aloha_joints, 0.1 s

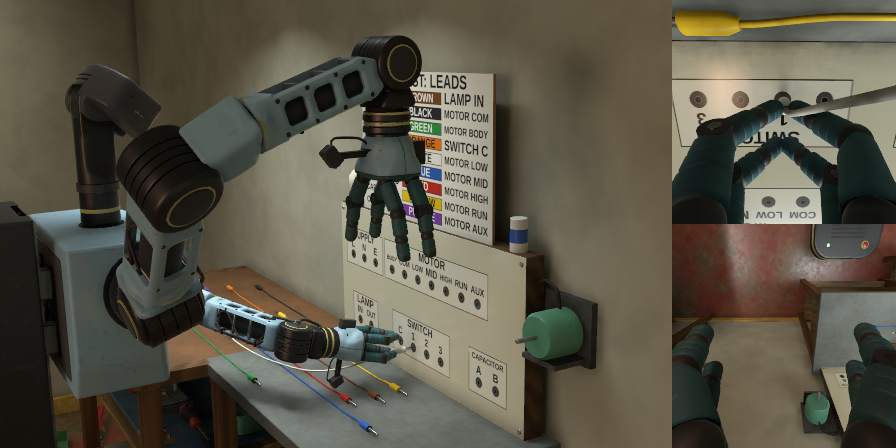R joints 18 136 4 93 -42 108 95, 320 -420 443, 0 0 -100, 0 100 0, 112, tips 19 -66 131, 19 66 131, -19 66 131, -19 -66 131. L joints 47 33 -77 95 -28 -60 3, 636 109 82, 98 0 -21, 0 100 0, 1, tips 18 10 130, 19 -7 130, -19 -6 130, -19 4 130. Torso joints 685. Base. Camera -242 -1355 691, 45 87 -20, 88 -47 -3
[0.822, 0.567, -1.349, 1.655, -0.480, -1.044, 0.047, 0.01, 0.018, 0.010, 0.130, 0.019, -0.007, 0.130, -0.019, -0.006, 0.130, -0.019, 0.004, 0.130, 0.316, 2.370, 0.066, 1.629, -0.740, 1.891, 1.664, 1.00, 0.019, -0.066, 0.131, 0.019, 0.066, 0.131, -0.019, 0.066, 0.131, -0.019, -0.066, 0.131, 0.685, 0.000, 0.000, 0.000]

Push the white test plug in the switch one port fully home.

[0.828, 0.561, -1.346, 1.645, -0.475, -1.039, 0.044, 0.00, 0.018, -0.015, 0.116, 0.019, 0.029, 0.103, -0.019, 0.028, 0.104, -0.019, -0.030, 0.103, 0.316, 2.370, 0.066, 1.629, -0.740, 1.890, 1.663, 1.00, 0.019, -0.066, 0.131, 0.019, 0.066, 0.131, -0.019, 0.066, 0.131, -0.019, -0.066, 0.131, 0.685, 0.000, 0.000, 0.000]
